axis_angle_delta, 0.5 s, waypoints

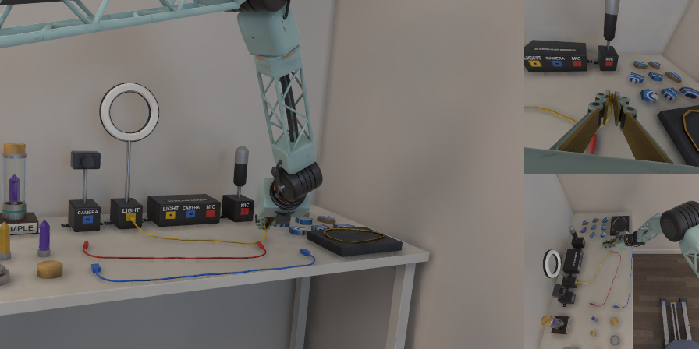R 892 708 54, 25 80 -54, 96 -29 1, 10. Base. Camera 122 -573 447, 50 85 -17, 87 -49 8

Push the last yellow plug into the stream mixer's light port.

position: -17.6 7.2 1.7; rotation: 0.00 0.03 1.00 16.3; gripper: 0.0
